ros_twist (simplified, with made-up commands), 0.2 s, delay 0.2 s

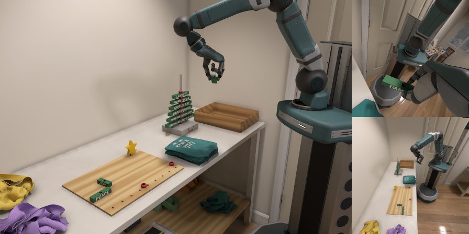R 419 -122 1135, -11 -18 -98, -86 51 0, 8, tips 15 31 124, 16 62 125, 7 45 62. Base. Camera 854 960 1371, -23 -91 -33, -97 25 0

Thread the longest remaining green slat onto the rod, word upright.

twist: {linear: {x: 0.000, y: 0.000, z: 0.000}, angular: {x: 0.00, y: 0.00, z: 0.00}}
gripper: {position: 0.000}
thumb: {thumb_x: 0.000, thumb_y: 0.000, thumb_z: 0.000}
index: {index_x: 0.000, index_y: 0.000, index_z: 0.000}
middle: {middle_x: 0.000, middle_y: 0.000, middle_z: 0.000}
cmd_vel: {linear: {x: 0.019, y: -0.001}, angular: {z: -0.64}}
